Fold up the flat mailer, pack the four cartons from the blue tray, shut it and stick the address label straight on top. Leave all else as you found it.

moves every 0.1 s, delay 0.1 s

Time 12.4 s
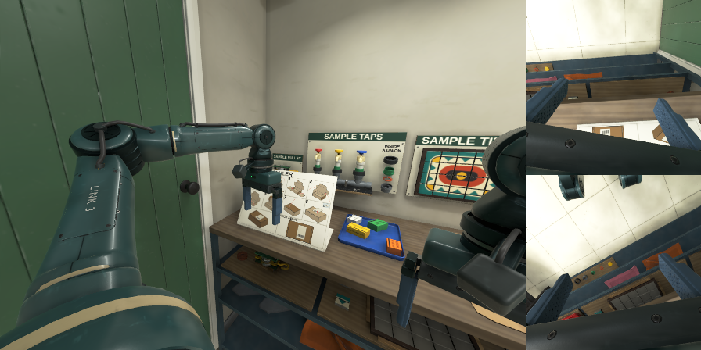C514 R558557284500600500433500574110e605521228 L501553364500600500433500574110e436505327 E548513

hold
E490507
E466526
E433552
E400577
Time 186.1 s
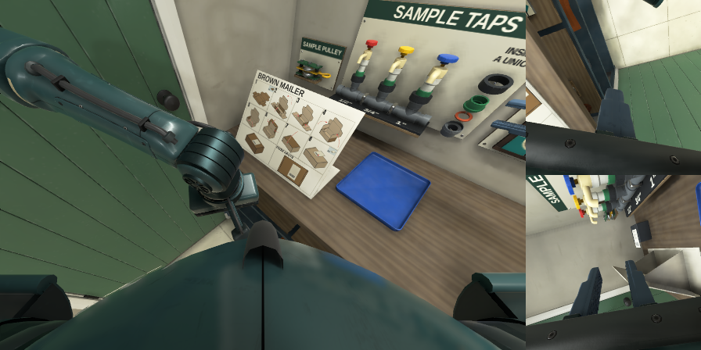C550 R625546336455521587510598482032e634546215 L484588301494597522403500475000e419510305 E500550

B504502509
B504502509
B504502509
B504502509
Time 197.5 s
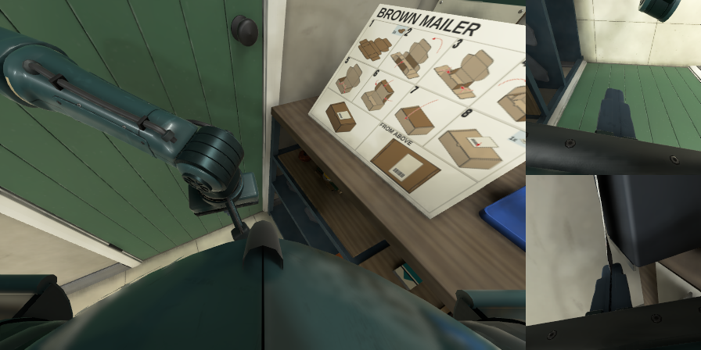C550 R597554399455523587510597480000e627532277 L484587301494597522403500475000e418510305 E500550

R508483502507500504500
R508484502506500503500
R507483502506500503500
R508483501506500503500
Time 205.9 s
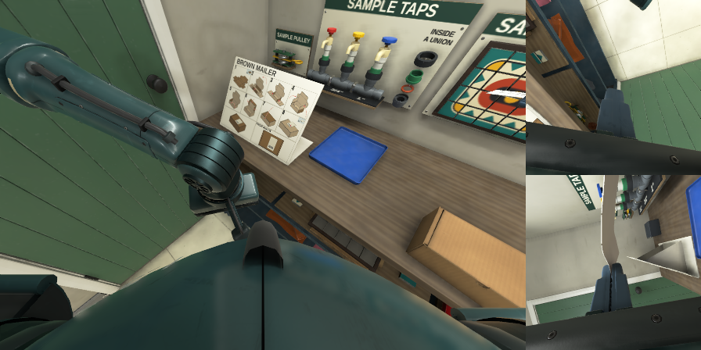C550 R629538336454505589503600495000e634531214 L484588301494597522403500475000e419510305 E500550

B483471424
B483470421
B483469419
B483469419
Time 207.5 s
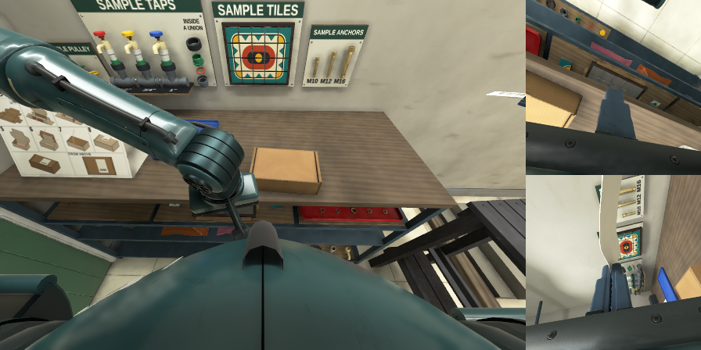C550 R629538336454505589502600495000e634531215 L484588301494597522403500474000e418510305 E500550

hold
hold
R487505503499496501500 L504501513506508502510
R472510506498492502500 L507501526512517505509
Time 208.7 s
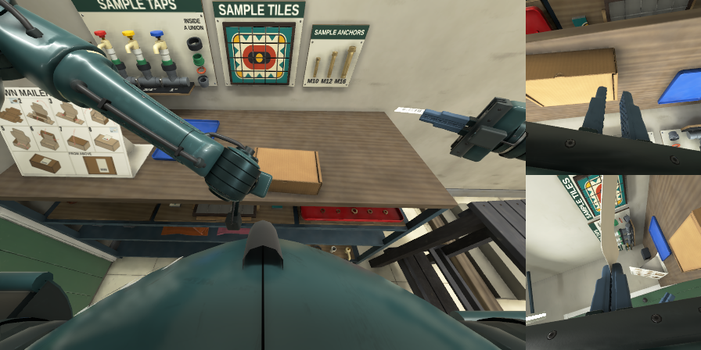C550 R589552344423504563495599486000e638534235 L493587326501578563408475531019e430505307 E500550

R445520510496484505500 L515491523516521513500
R445520509496484505500 L515491521516521513504e517491498
R446519510497484504500 L515490519516521514500e518489497
R447519510497484504500 L516490517516520514503e519490496
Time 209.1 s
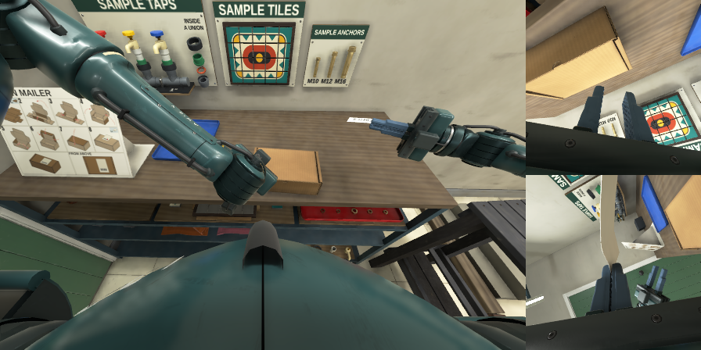C550 R566561348410501543492597479000e636539254 L499583336509562578428450548026e437502307 E500550

R447520510496484505500e479514551 L517490515516519514500e519491496
R447520509496484505500 L517490513517519515504e517494497
R449518509497485504500 L517489510517519515500e506503502
R453517508497486504500 L517490509517519515503e494514507
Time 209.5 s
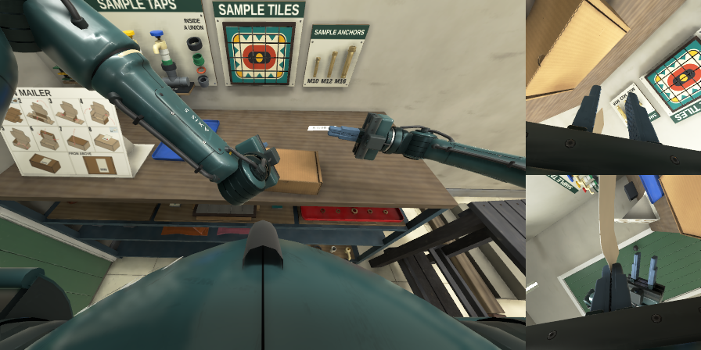C550 R543569351402497520491596472000e627545276 L506579343521546586457425550033e445498305 E500550

R461514507497488503500 L517490509517518515500e487519509
R471511505498491503500 L516491508516517515500e487519508
R485506503 L510494504510511509500e491511504
L504498501504504503500e496505502
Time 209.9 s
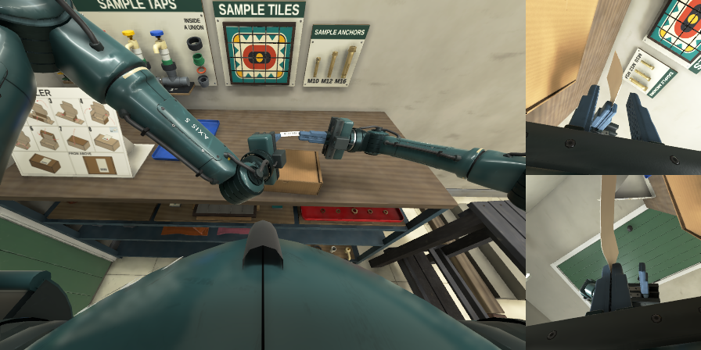C550 R526575354400492502492594467000e614551291 L513575347536531588488408537036e441505308 E500550

hold
hold
R500500500
hold
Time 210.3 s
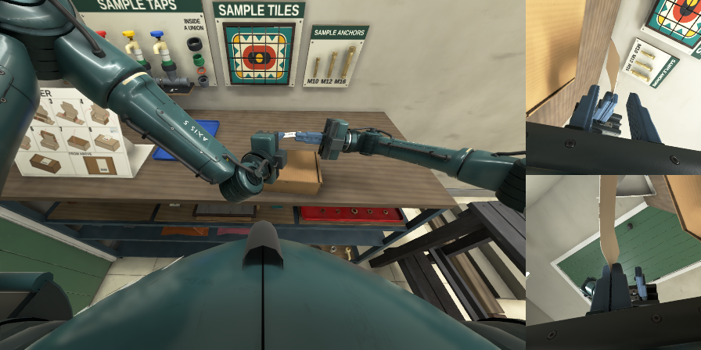C550 R525576354400491502491594467000e613552292 L514574347538529588492406534036e440506309 E500550

R500500501 L499500499
R499500501
hold
hold
hold
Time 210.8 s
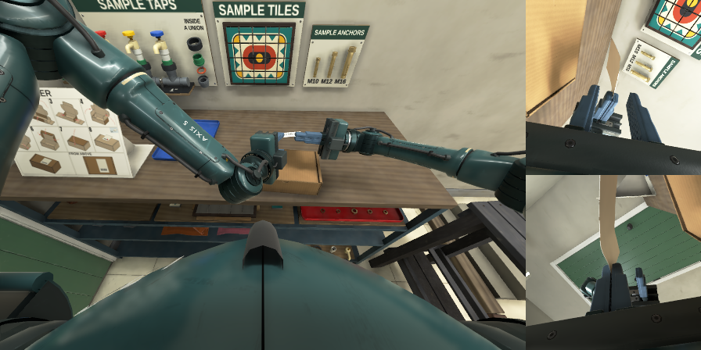C550 R524576355400492502491594467000e613552292 L514574347538529588492406535036e440506309 E500550

L503502508e496508503
L506504516e493516505
R500500501 L508507521
L509506521500500500496
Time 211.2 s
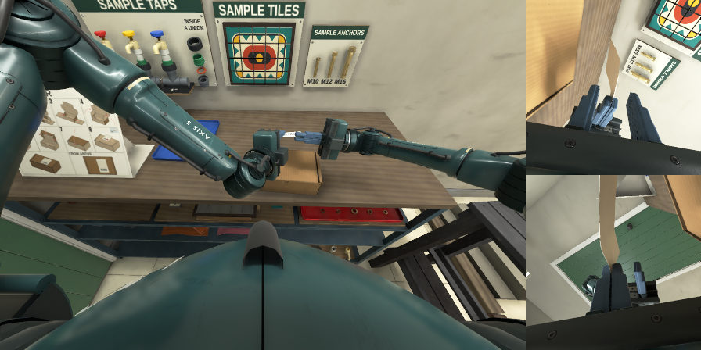C550 R524576355400492502491594467000e613552292 L515575351538529588492407535036e439509310 E500550

L509505518e500513504
L507505515e495518505
L503503509
L501501503
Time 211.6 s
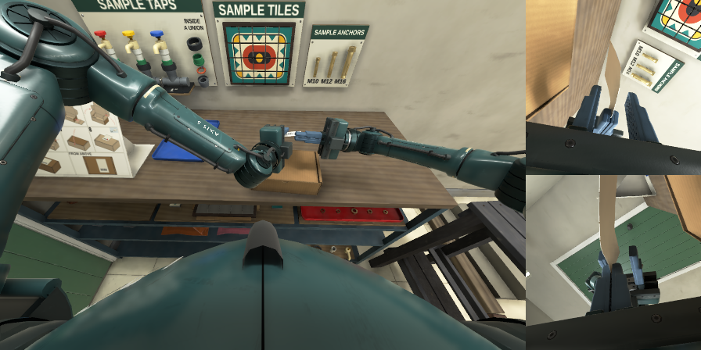C550 R524576355400492502491594467000e613552292 L518578359538530588492407535032e439515312 E500550

hold
L500500500500500500488
hold
hold
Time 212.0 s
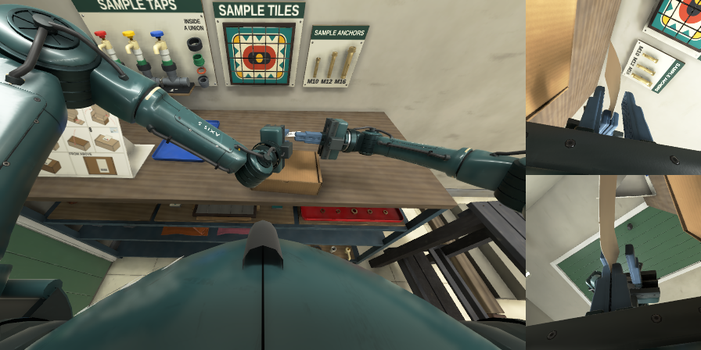C550 R524576355400492502491594467000e613552292 L518578359538530588492407535020e438516312 E500550

hold
L500500500500500500489
hold
hold
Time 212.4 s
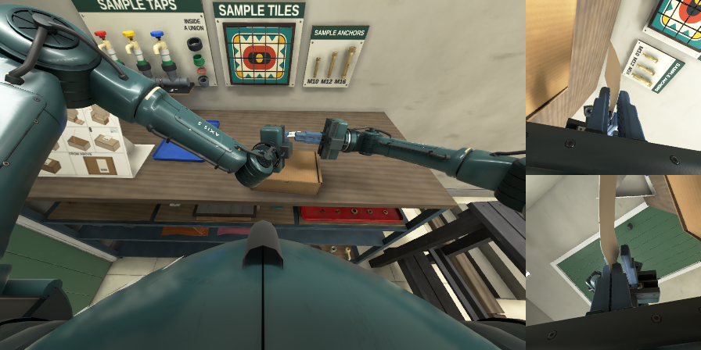C550 R524576355400492502491594467000e613552292 L518578359538530588492407535008e438516312 E500550

hold
L500500500500500500492
hold
hold
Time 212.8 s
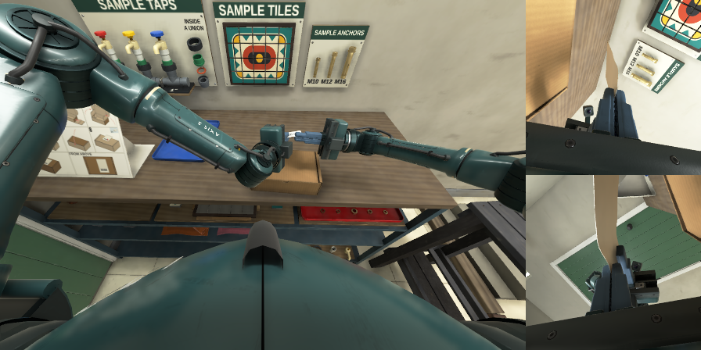C550 R524576355400492502492594467000e613552292 L518578359537529588492406534000e438516312 E500550

hold
R500498500500500500516
hold
R499499500
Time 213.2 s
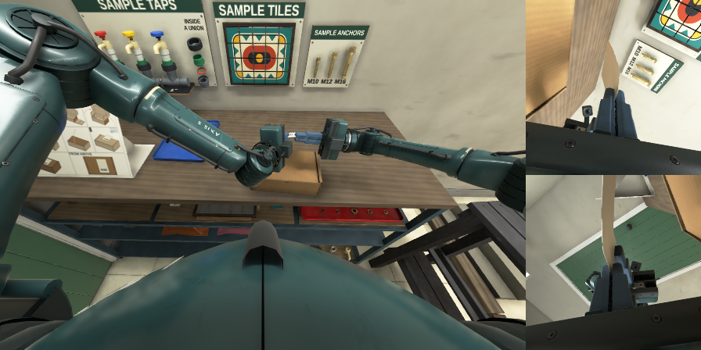C550 R524576355400492502492594467006e613552292 L518578359538529588492406534000e438516312 E500550

hold
R500501500
hold
R507501500500500500504
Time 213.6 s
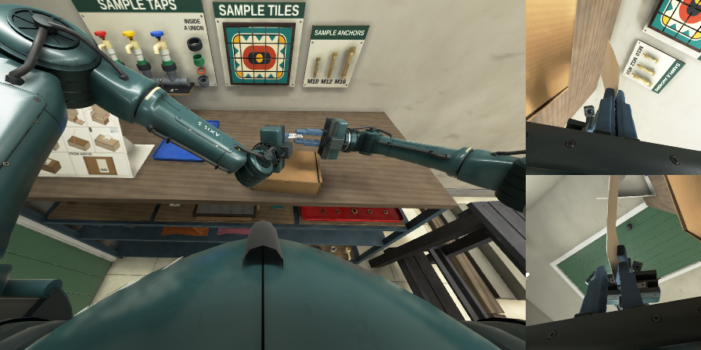C550 R524576355400492502492594467016e613552292 L518578359538530588492407535000e438516312 E500550

R520502499500499500500
R527501499505495496500
R525498498513488490500
R517495498519482485497
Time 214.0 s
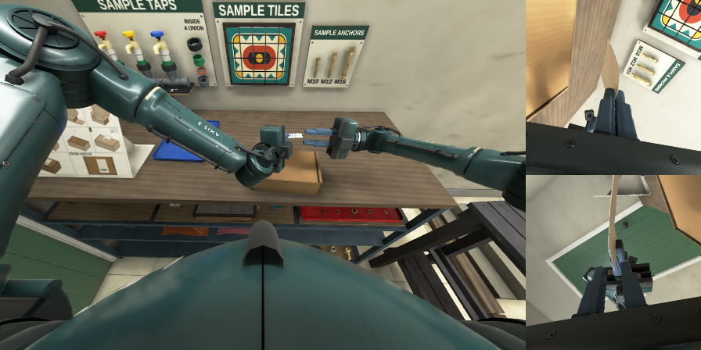C550 R532576355400496497497596472020e614551291 L518578359538530588492407535000e438516312 E500550

R510495499521479483500
R505494500522479482500 L500501500499500500500
R504495501522479482500 L500503499498501502500
R503497503522479482495 L500504499497501503500
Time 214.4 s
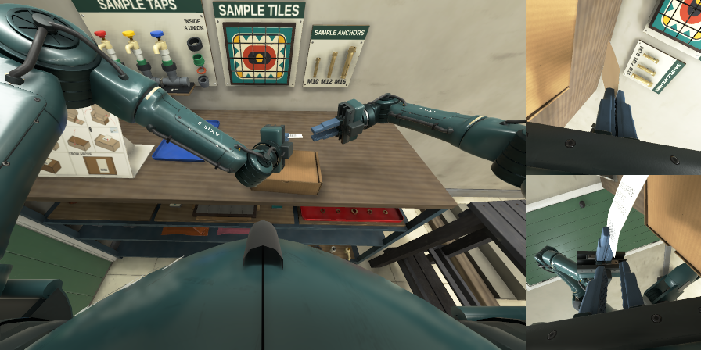C550 R537574354408525471525597506017e608543298 L518579359538530587493407536000e438516312 E500550

R501499505522479483500 L500506499497501503500
R498501508522479483500 L500506500496501503500
R495502510522480482500 L500506499496501503500
R493504513522480482497 L500505499496501503500
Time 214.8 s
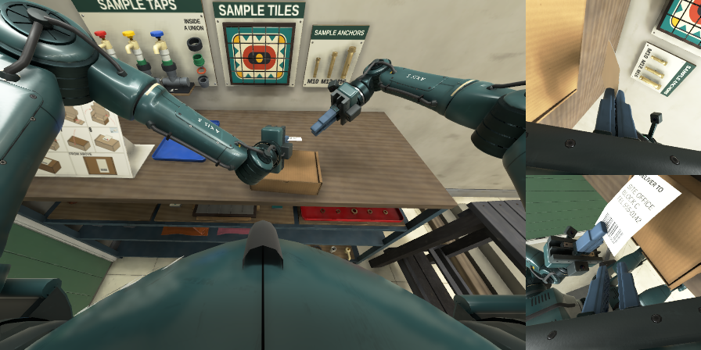C550 R537573357429558459539580546012e597534306 L518581359538537585497409540000e438515312 E500550

R492505515522479483500e467478512 L500505499497502503500
R489507517522479483500 L500505499497502503500
R487507519522479482500 L500505499496501503500
R487507520522480482500 L500504499497501502500
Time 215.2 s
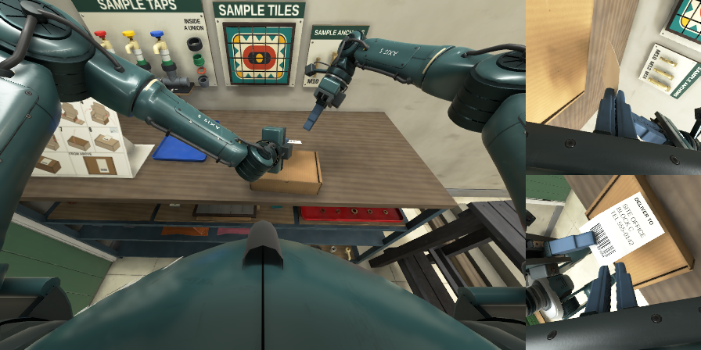C550 R533576363460585466537549579008e583525311 L518583358538542582502411545000e439514311 E500550

R486507521522480483500
R486506522522480483492
R486506522522480483500
R489504517517484487500
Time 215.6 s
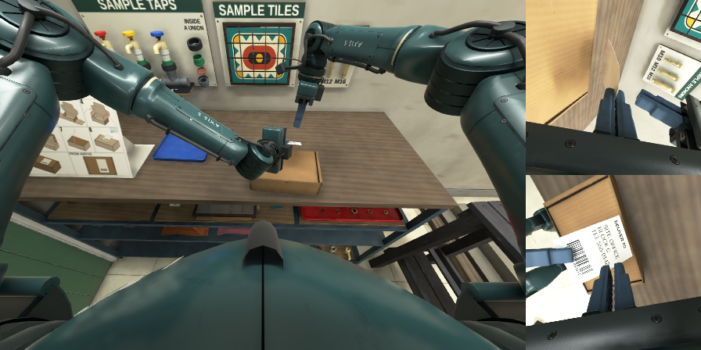C550 R527578372491599489518513598001e571519313 L518584358538544581504412547000e439513311 E500550

R494502508508492494500
hold
hold
R500500500
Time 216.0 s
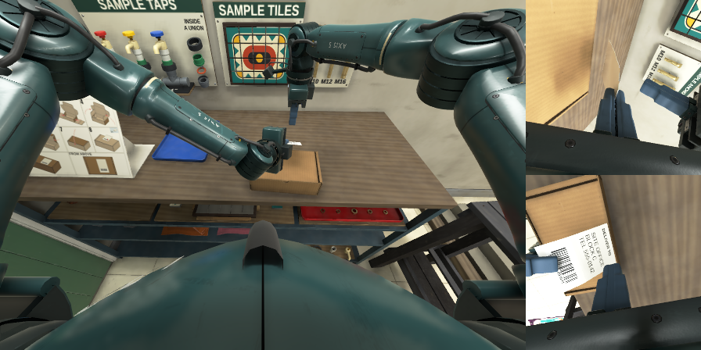C550 R525579376500600500507500600000e566517313 L518584358538544581504412547000e439513311 E500550

R500500500500500500500
hold
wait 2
L500506494
L501511488
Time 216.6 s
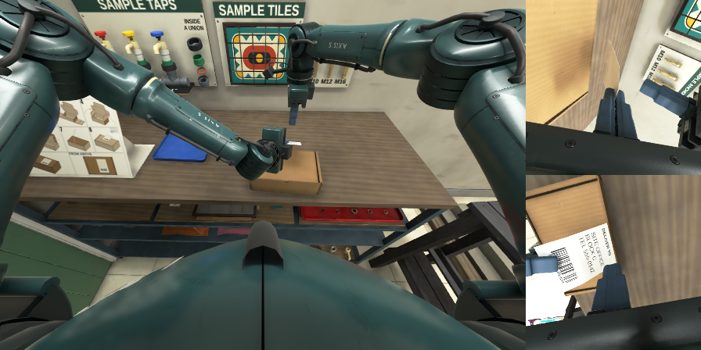C550 R525579376500600500507500600000e566517313 L518584358538544581504412546000e439513311 E500550

L501516485
R500501499 L501518487
R500507493 L501521490
R501513487 L501523493e501526504
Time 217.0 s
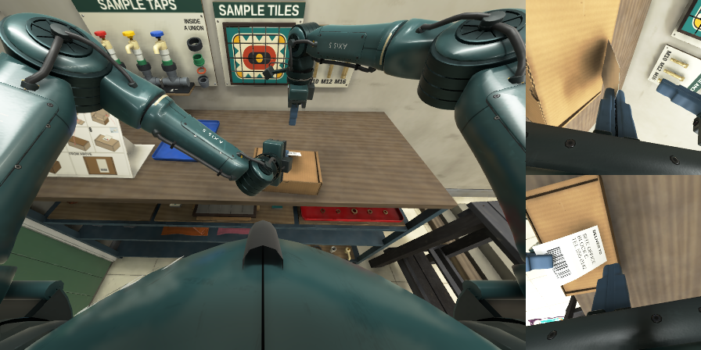C550 R525579375500600500508500600000e566517313 L519591352538544581504412547000e440518313 E500550

R501516484e514496497 L500523494e498528504
R501517484500501500500 L499522494e494528503
R501516484 L499518494e494527501
R501517484 L499516494e496522501
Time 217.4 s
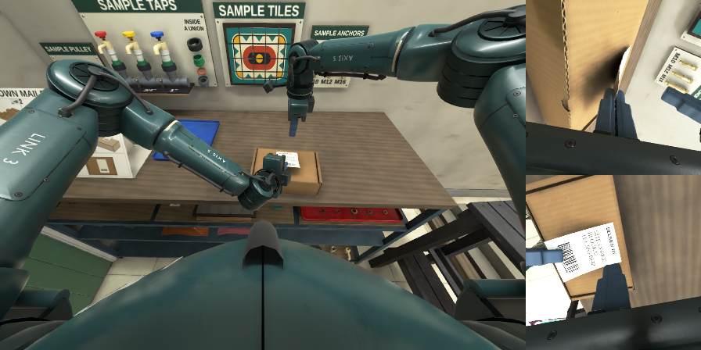C550 R525587369500600500508500600000e572516312 L519601350538545581504412547000e440530314 E500550

R501516485 L500510496
R501513487
R501511491500500500500
hold
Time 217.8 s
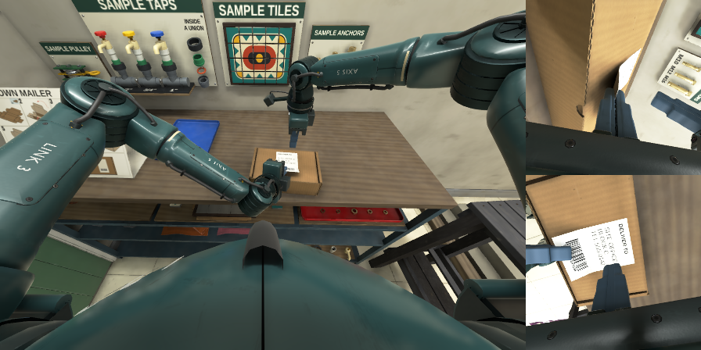C550 R526593363500600500509500600000e576516311 L519604349538544581504411546000e439535314 E500550

hold
hold
R498506504
R496513509
R495518512
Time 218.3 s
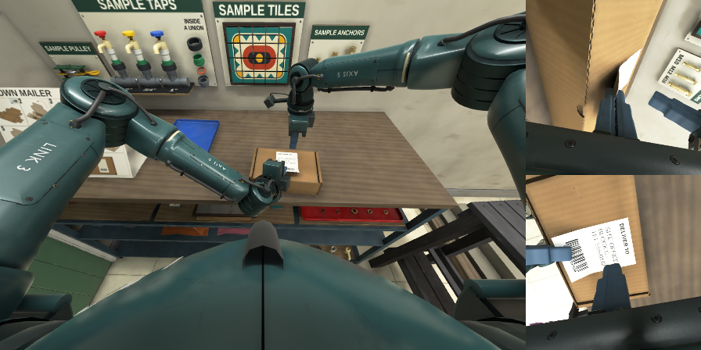C550 R526594363500600500509500600000e576517312 L519604349537544581504412546000e439535314 E500550

R495520512
R496521509
R497520506
R499517503
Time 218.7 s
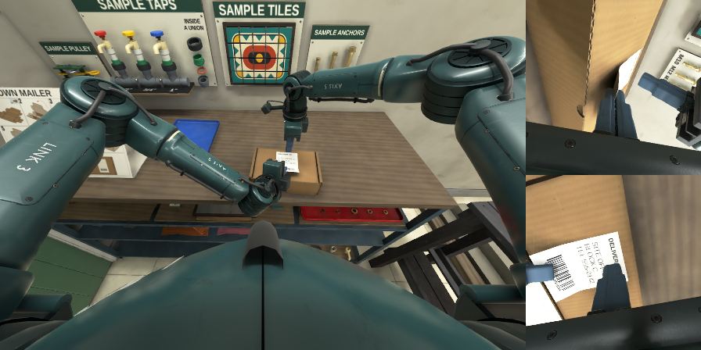C550 R524602368500600500508500600000e571524314 L519604349537544581504412546000e439535314 E500550

R500513501
R500506500
R500504500
hold
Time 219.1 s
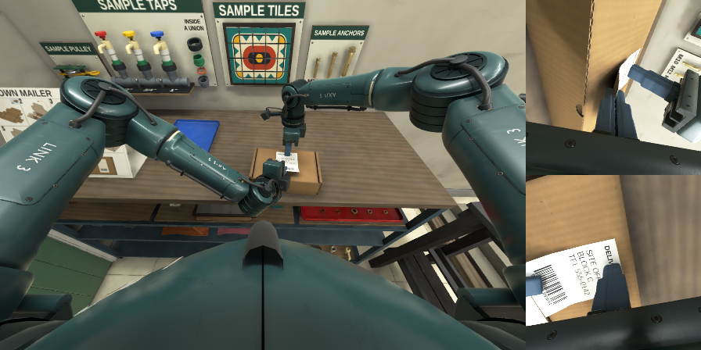C550 R523607369500600500508500600000e569527315 L519604349537544582504411546000e439535314 E500550

hold
L500497500499500501512
L499494500499500501516
L496491495500500500500
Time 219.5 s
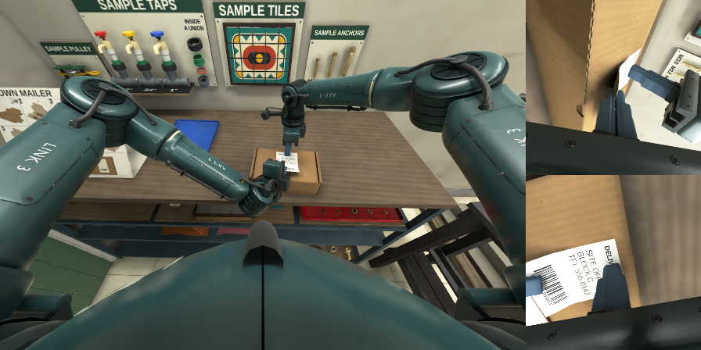C550 R523606369500600500508500600000e569527315 L519603349537545581504412547003e439535314 E500550

L494491490
L494492484501500500497
L496496480502500500492
L502504478504500499500e511510502
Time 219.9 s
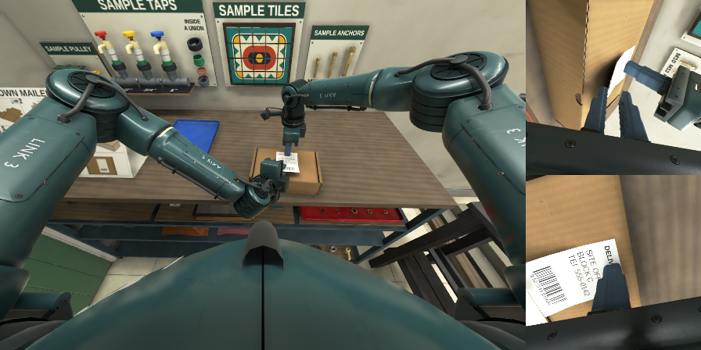C550 R523606369500600500508500600000e569527315 L517600345537544581504412546016e437532314 E500550

L509512478505500499484
L511518480506500499500
L510521485505500499500
L507524493503500500500e510529497
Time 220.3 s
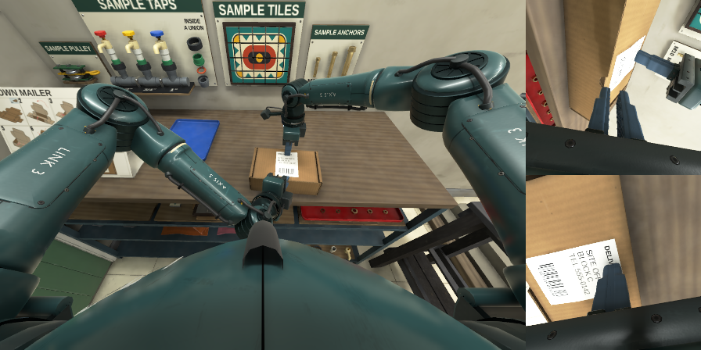C550 R523606369500600500508500600000e569527315 L519603335538538584504408540006e443539314 E500550

L504524502e500530495
R500504498 L502520508e491526495
R499504495 L501513511500500500500e489521495
R499504490 L500506508
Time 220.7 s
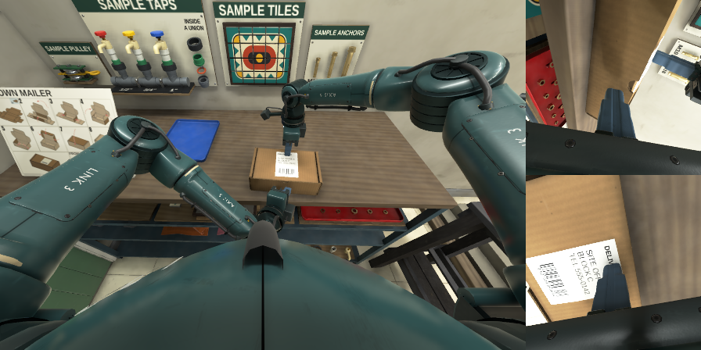C550 R523606369500600500508500600000e570527314 L522613335538536585504407538000e444551313 E500550

R498504484
R498505481
R498505479
R498505478
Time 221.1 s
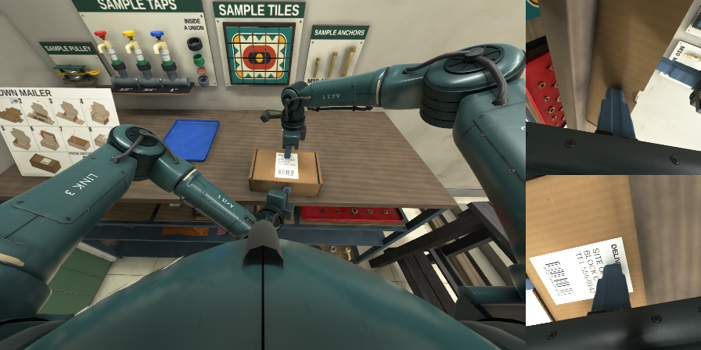C550 R523606365500600502509498600000e572524314 L521614336538536585504407538000e442554312 E500550

R498505476
R498504476e506490497
R497504476e506492497
R497504477e505495498
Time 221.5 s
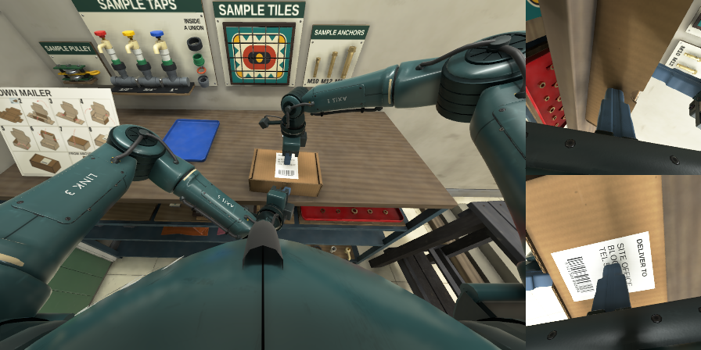C550 R522607357500600502508498600000e575521313 L521614336538536585504407538000e442554312 E500550

R498504478
R498504480
R498504482
R499504486
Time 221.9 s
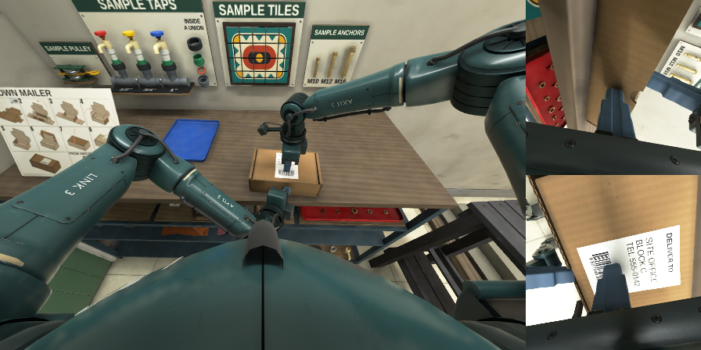C550 R521607349500600501509499600000e578518312 L521614336538536585504407538000e442554312 E500550

R500503490
R500503493
hold
hold
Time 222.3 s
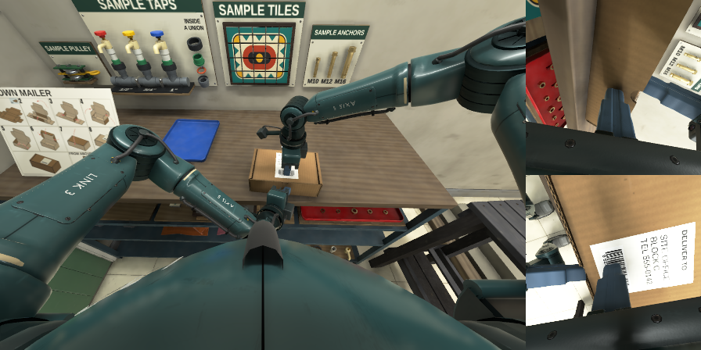C550 R521607346500600501508499600000e578517311 L521614336538536585504407538000e442554312 E500550

R500503497
R500502497 L500500501
R500495497 L499499496
R501486497499500500510 L497498490500500500510
R505476499500500500508 L492495487500500500509
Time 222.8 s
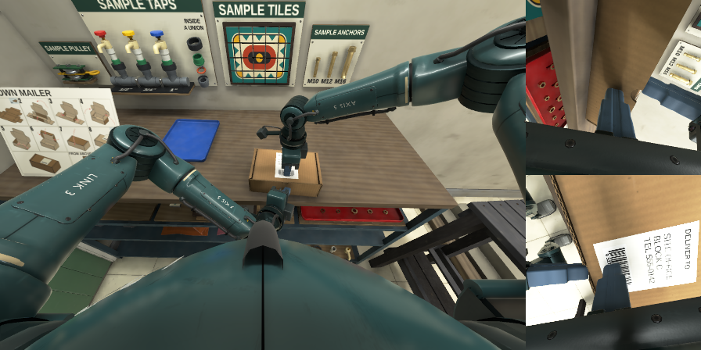C550 R521606345500600500508500600000e578517311 L521614335538536585504407537000e442554312 E500550

R511471497500500500520 L487491487500500500523
R521471493 L481486493
R531473489500500500530 L476482499500500500531
R537475486e535482478 L473479503e466487498
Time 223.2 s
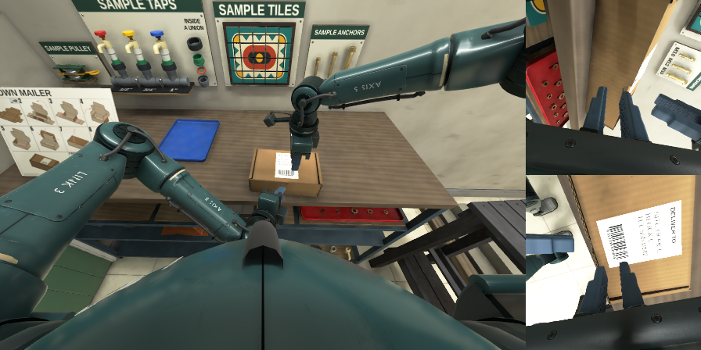C550 R528595343500600500509500600022e585511307 L515610331538536585504407538022e438553312 E500550

R538476486500500500525e535484475 L473478503500500499525e463489495
R536478487e532490476 L474480503
R532481489499500500516e527493478 L477483502501500500515
R527485491 L482486502
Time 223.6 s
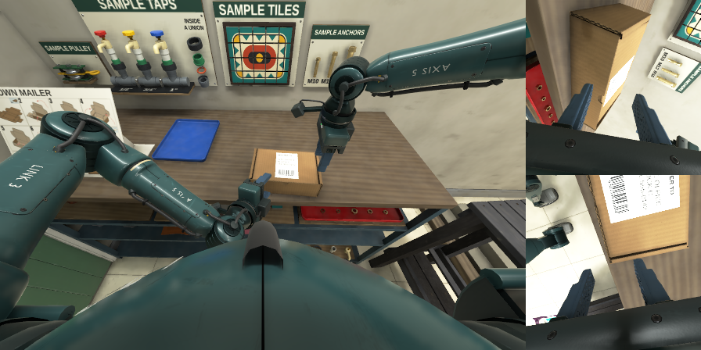C550 R543585337500600501509499600055e600505297 L504601332538536585503407537056e423546310 E500550

R520489493 L485488502e480494493
R511494496 L491493501e485500494
R504498499
hold
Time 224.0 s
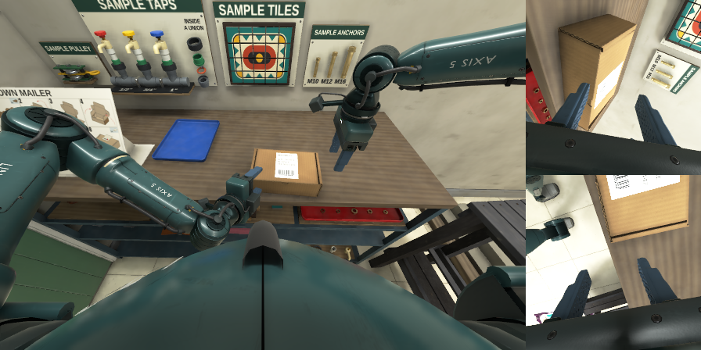C550 R550581335500600500509500600060e607503291 L498597332538535585503407537059e415543308 E500550

hold
hold
hold
hold
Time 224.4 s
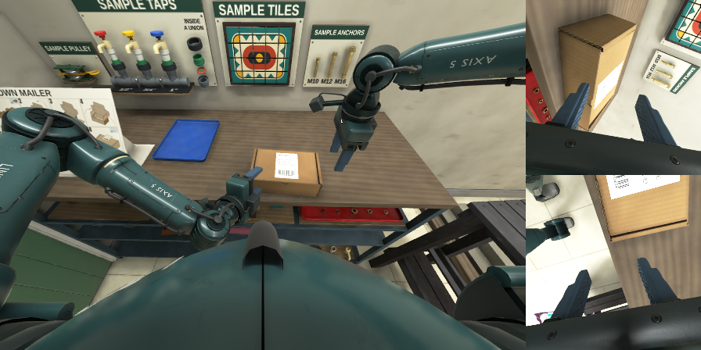C550 R551581335500600500509500600060e607503291 L498597332538535586503407537059e415543308 E500550

hold
hold
hold
hold
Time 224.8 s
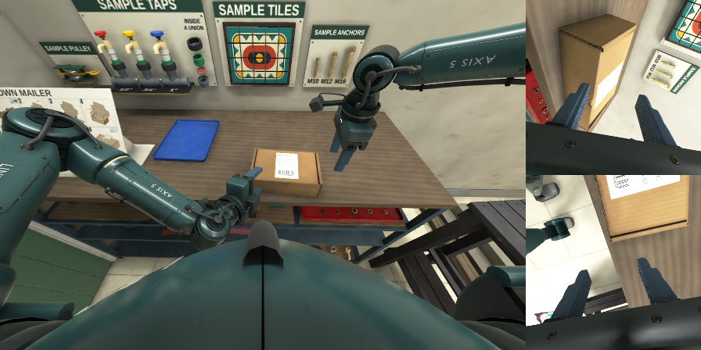C550 R551581335500600500509500600060e607503291 L498597332538535586503407537059e415543308 E500550

done
